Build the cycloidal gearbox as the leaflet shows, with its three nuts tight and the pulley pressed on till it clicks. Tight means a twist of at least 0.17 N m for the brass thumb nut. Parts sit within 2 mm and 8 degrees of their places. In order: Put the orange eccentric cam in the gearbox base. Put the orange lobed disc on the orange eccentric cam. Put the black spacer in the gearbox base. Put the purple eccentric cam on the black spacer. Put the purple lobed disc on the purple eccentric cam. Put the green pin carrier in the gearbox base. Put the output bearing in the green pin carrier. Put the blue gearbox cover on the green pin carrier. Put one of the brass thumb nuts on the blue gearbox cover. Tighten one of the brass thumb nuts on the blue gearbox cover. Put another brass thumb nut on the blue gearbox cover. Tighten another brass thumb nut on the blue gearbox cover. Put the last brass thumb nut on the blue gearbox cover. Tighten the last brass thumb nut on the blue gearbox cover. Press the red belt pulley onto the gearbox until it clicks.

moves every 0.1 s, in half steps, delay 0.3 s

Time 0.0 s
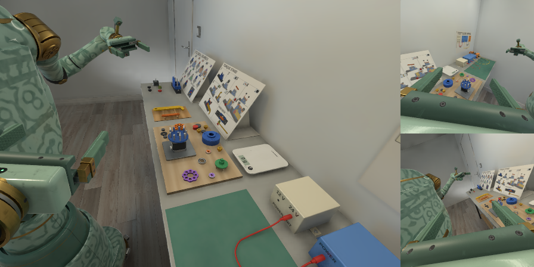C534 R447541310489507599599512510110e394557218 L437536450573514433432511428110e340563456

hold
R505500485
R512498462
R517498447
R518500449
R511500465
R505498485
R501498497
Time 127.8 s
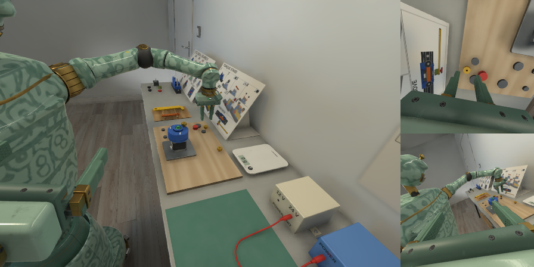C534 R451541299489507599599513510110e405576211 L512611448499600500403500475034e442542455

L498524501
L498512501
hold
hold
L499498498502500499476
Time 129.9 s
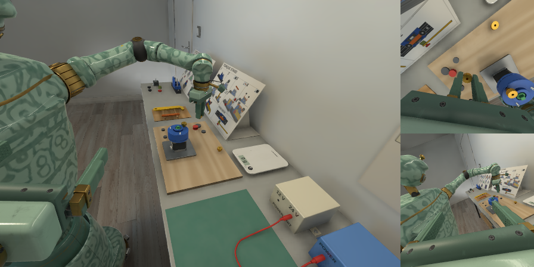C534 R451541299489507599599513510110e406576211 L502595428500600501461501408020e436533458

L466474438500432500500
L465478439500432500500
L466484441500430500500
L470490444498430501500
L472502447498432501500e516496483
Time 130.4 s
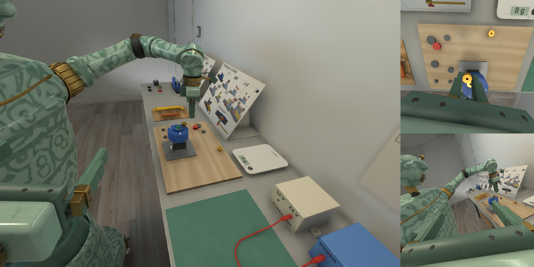C534 R451541299489507599599513510110e406576211 L494587411501600501524501403020e437530456

L473514453500434500500
L479528466500444500500
L487534480498458501500
L495524492498476501500
hold
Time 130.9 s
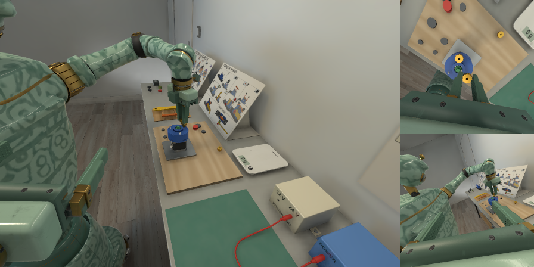C534 R451541299489507599599512510110e405576211 L486587397501600501576501435020e441531453

hold
hold
hold
L501502502
L501506502
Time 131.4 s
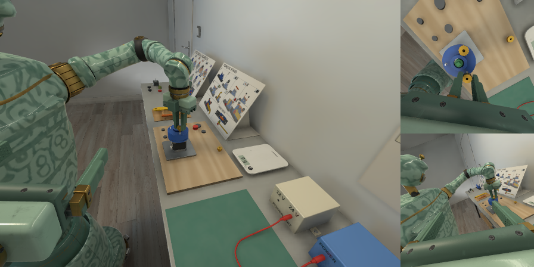C534 R451541299489507599599513510110e405576211 L485591395500600501585501447020e442533453

L498512501
L498516501
L498512501
hold
hold
hold
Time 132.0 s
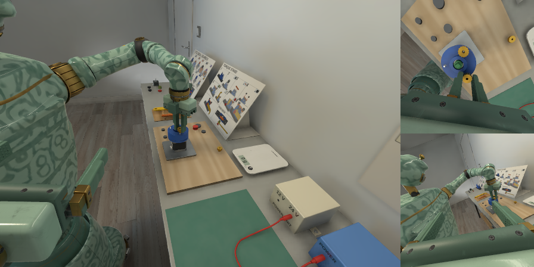C534 R451541299489507599599513510110e405576211 L485594396500600501585501447020e442534453

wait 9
L500500500499544498500
L500500500500588500500
L500500500500606500500
L500500500500606500500
L500500500500608500500
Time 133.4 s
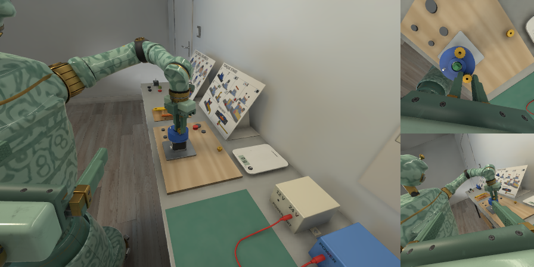C534 R451541299489507599599513510110e405576211 L485594396500600501564501423020e442533453

L500500500500608500500e496486498
L500500500500608500500
L500500500500608500500
L500500500500608500500
L500500500500606500500
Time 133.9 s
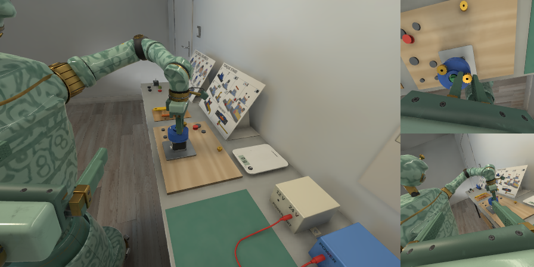C534 R451541299489507599599513510110e406576211 L485594395500600501470501404020e442531452

L500500500502608499500
L500500500502608499500
L500500500501608502500e498486497
L500500500501608502500
L500500500500608500500
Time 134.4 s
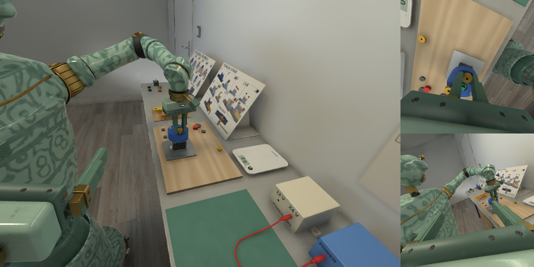C534 R451541299489507599599513510110e406576211 L485594395500600501404501473020e441529452

L500498500500608500500
L500498500500608500500
L500498500500608500500
L500498500501608502500
L500498500501608502500
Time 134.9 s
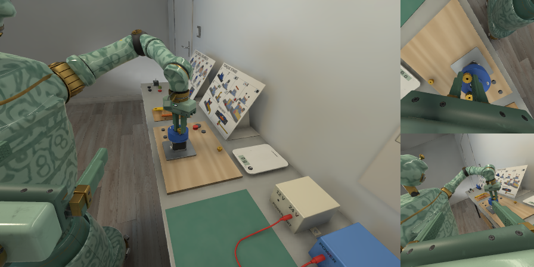C534 R451541299489507599599513510110e405576211 L485594395500600501426500567020e441527451

L500498500502608499500e499486494
L500498500502600499500
L500498500500564500500
L500498500500524500500
hold
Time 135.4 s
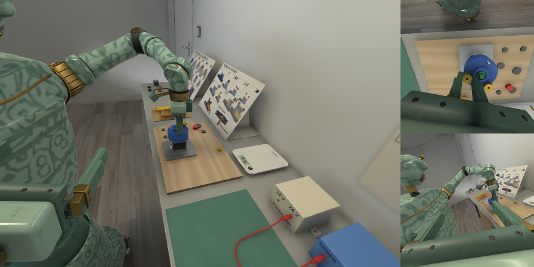C534 R451541299489507599599513510110e405576211 L485594396500600501514499599020e441524450

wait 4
L500498500500500500510
L500498500500500500505
hold
L500500500
L500500500500498500500
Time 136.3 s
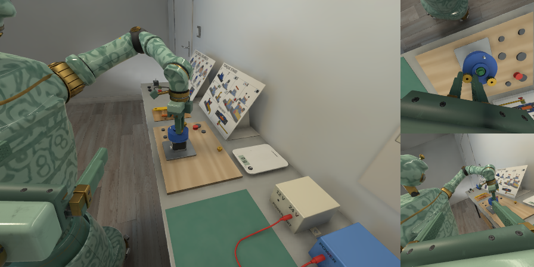C534 R451541299489507599599513510110e405576211 L485594396500600501524499597029e441524450

L498500501500464500500
L497500499500418500500
L497500499500394500500
L500500500499390498500
L500498500499390498500
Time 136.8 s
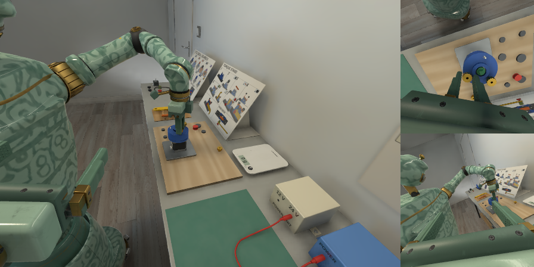C534 R451541299489507599599513510110e405576211 L485594396500600501506499600025e441525450

L498498501500390500500e502502499
L498498501500388500500
L500498500499388498500
L500500500499388498500
L498500501500388500500
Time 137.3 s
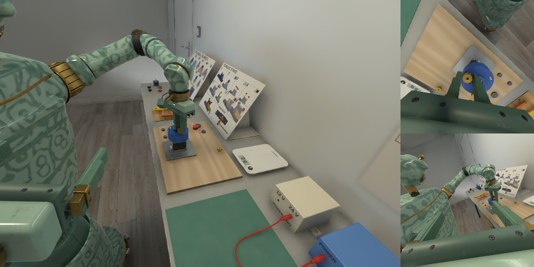C534 R451541299489507599599513510110e405576211 L485594395500600501418499557025e441527451

L498500501500390500500
L500500500499388498500e502504499
L500498500499390498500
L497498499500390500500
L497498499500388500500
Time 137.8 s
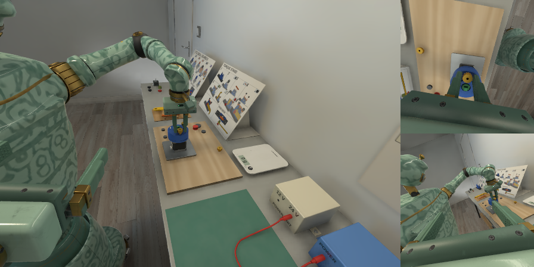C534 R451541299489507599599513510110e405576211 L485595396500600501409500458025e442529452

L500500500499388498500
L500500500499388498500
L498500501500388500500
L498498501500390500500e502504499
L498498501500390500500
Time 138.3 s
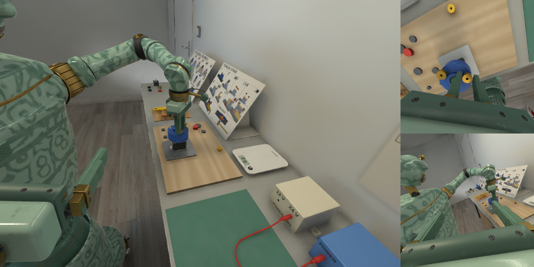C534 R451541299489507599599513510110e406576211 L485594395500600500490500401025e442532452

L500498500500388500500
L500500500500388500500
L500500500499390498500
L497500499499390498500
L498498501500390500500e501508502
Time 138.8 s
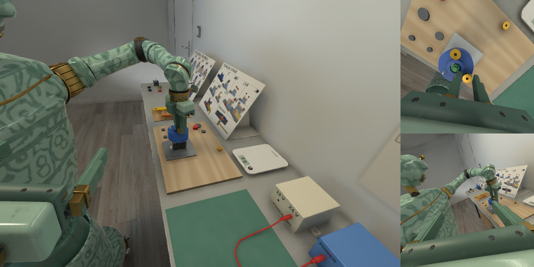C534 R451541299489507599599513510110e406576211 L485594396500600501580501440025e442534453

L498498501500388500500
L500498500500388500500
L499500498500392500500
L500500500499426498500e500502500
L498500501499470498500
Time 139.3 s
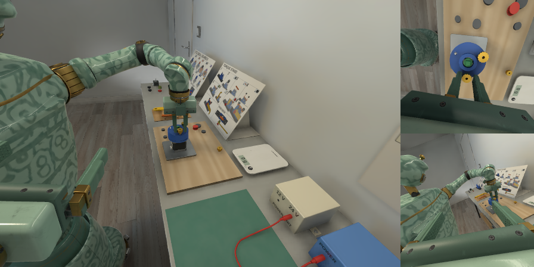C534 R451541299489507599599513510110e406576211 L485594396500600501592499538025e443538453

hold
hold
L500498500500502500484
hold
L499498498500500500500
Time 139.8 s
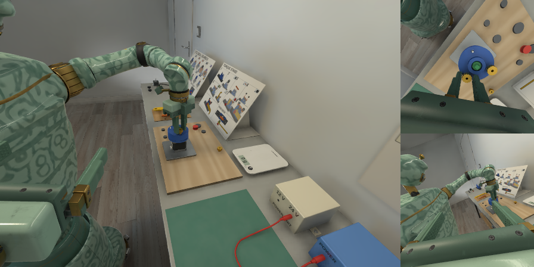C534 R451541299489507599599513510110e405576211 L485595396501600501567499574025e443538454

L500498500
L500498500500502500500
L500498500500536500500
L500498500500582500500
L500498500500606500500
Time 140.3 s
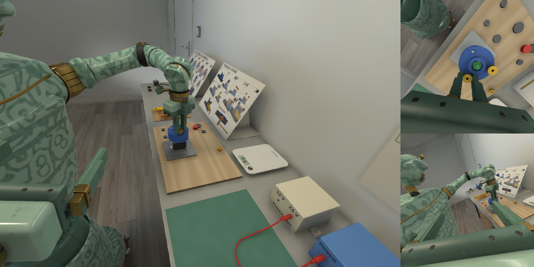C534 R451541299489507599599513510110e405576211 L485595396500600501568499573020e443538453

L500498500501610502500
L500498500501610502500
L500498500500610500500
L500498500500610500500
L500498500502612499500e498482497
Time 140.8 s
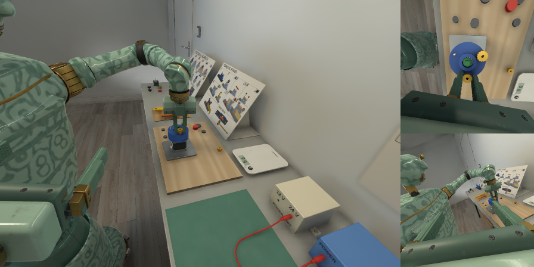C534 R451541299489507599599513510110e405576211 L485595396500600501600500492020e443536453

L500498500502612499500
L500498500500612500500
L500498500500612500500
L499498498500610500500
L499498498500610500500
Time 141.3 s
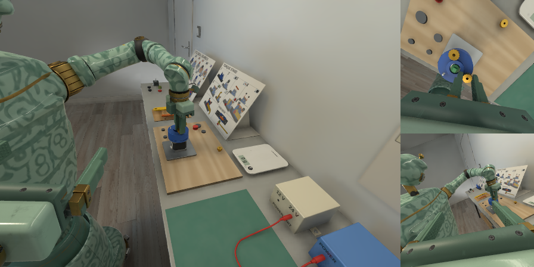C534 R451541299489507599599513510110e405575211 L485595396500600501544501410020e442533453

L499498498500612500500
L499498498502612499500
L499498498502612499500e499484494
L499498498501610502500
L499498498501610502500
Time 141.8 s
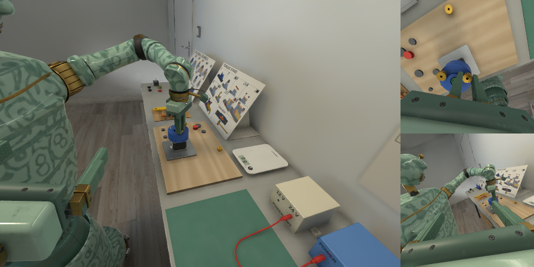C534 R451541299489507599599513510110e405575211 L485595396500600501446501416020e442531452

L499498498500612500500
L499498498500612500500
L499498498500612500500
L499498498500612500500
L499498498501612502500
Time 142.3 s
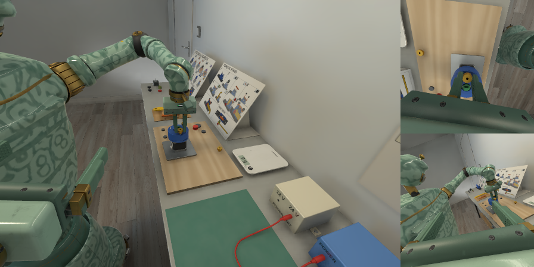C534 R451541299489507599599512510110e405576211 L485595396500600501400500503020e441528451

L499498498501612502500e499486494
L499498498501610502500
L499498498501610502500
L499498498500612500500
L499498498500610500500
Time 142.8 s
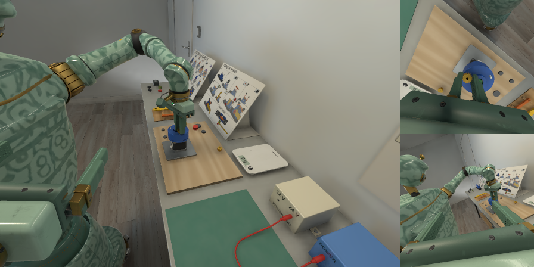C534 R451541299489507599599513510110e406576211 L485595396500600501451499587020e441526450

L499498498500574500500
L499498498500530500500
hold
hold
L499498498500500500510
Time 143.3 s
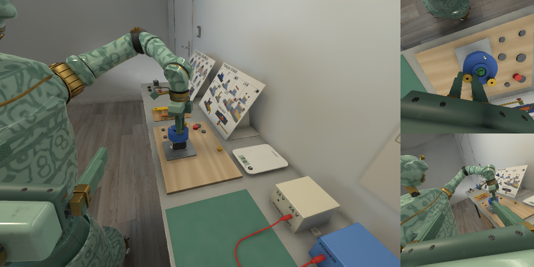C534 R451541299489507599599513510110e406576211 L485595396501600501523499597020e441525450

L499498498500500500505
hold
hold
L498500501500482500500
L498500501500440500500
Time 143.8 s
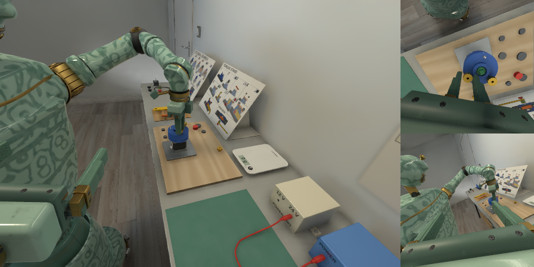C534 R451541299489507599599513510110e406576211 L485594395501600501524499597025e441525450

L498498501500404500500e500500500
L500498500500390500500
L500498500499390498500
L498500501499390498500
L498500501500390500500
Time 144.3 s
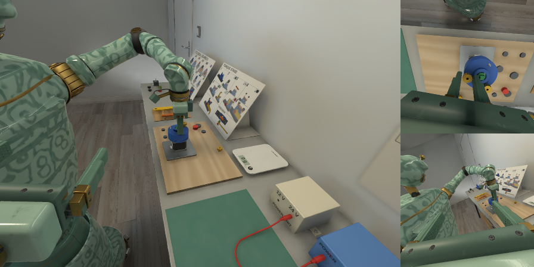C534 R451541299489507599599513510110e406576211 L485594395500600501465499594025e441525450

L498500501500388500500
L500498500499388498500
L497498499499388498500e499504503
L498498501499390498500
L500500500499390498500
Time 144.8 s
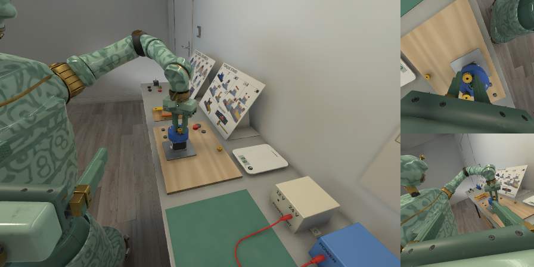C534 R451541299489507599599513510110e406576211 L485594396500600501402500518025e441528451

L500500500500390500500
L500500500500388500500
L499498498499390498500e499504503
L497500499499390498500
L498498501500388500500
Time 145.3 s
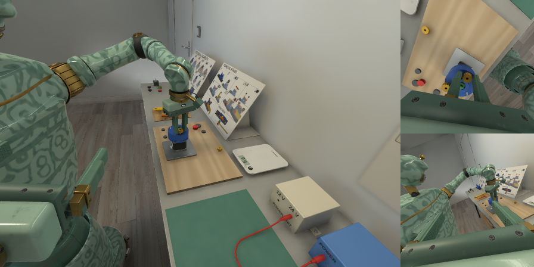C534 R451541299489507599599513510110e406576211 L485594396500600501434501425025e442530452

L500500500500388500500
L500500500500388500500
L498498501499390498500
L498498501499390498500e500504504
L498500501500388500500
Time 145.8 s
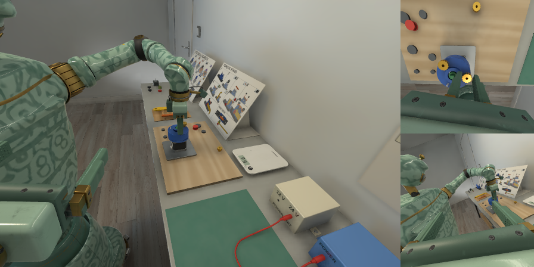C534 R451541299489507599599513510110e405576211 L485595395500600501531501405025e442532452

L500498500500390500500
L500498500500388500500
L498500501500388500500
L498500501499390498500
L499500498499388498500e501508502
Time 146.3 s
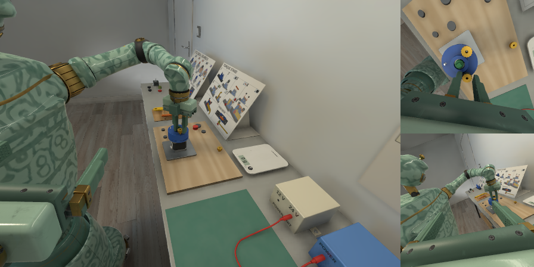C534 R451541299489507599599513510110e405576211 L485594396500600501598500478025e442535453

L499498498500390500500
L500498500500406500500
L498498501500448500500
L498500501
hold
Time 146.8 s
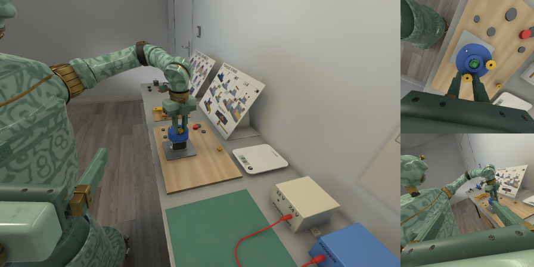C534 R451541299489507599599513510110e406576211 L485594395500600501572499569025e443538453

hold
L498498501500500500484
L498498501
hold
hold
L500498500500516500500
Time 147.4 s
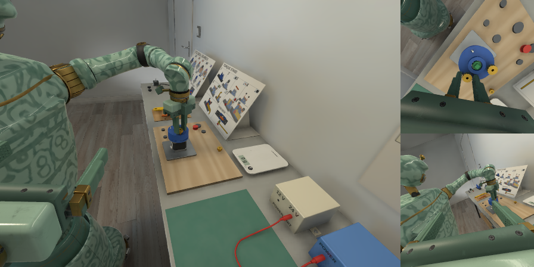C534 R451541299489507599599513510110e406576211 L485594395500600501568499574021e443538453

L500498500500560500500
L500498500500596500500
L500498500500610500500
L498498501500610500500e498484497
L500498500500610500500
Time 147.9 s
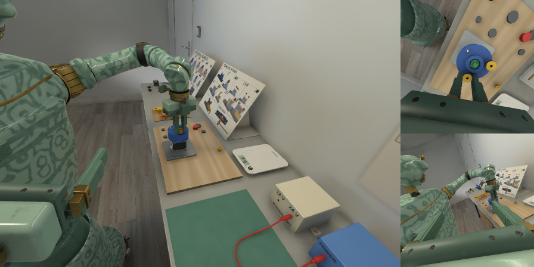C534 R451541299489507599599513510110e406576211 L485594395500600501590499543020e443537453

L500498500501612502500
L500498500503612501500
L500498500502612499500
L500500500500610500500
Re499500498 L500500500500610500500e498484497
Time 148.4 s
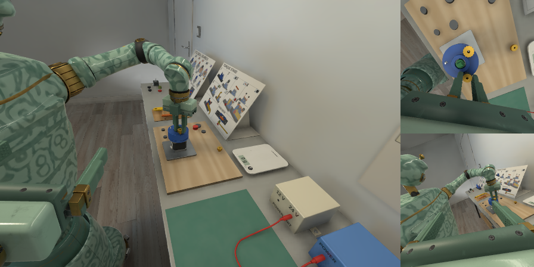C534 R451541299489507599599513510110e405576211 L485594396500600501583501444020e442534453

L500498500500612500500
L500500500500612500500
L500498500500612500500
L500498500500610500500
L499498498500610500500
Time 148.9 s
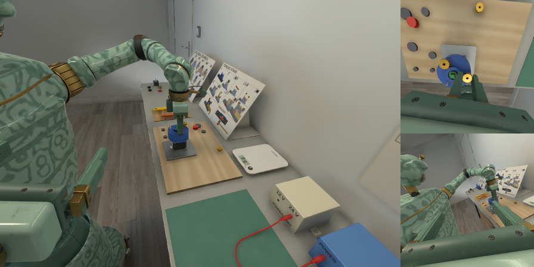C534 R451541299489507599599513510110e405576211 L485594396500600501495501400020e442531452

L499498498502612499500
L499498498502612499500
L499498498501610502500e500486493
L499498498501612502500
L499498498500612500500
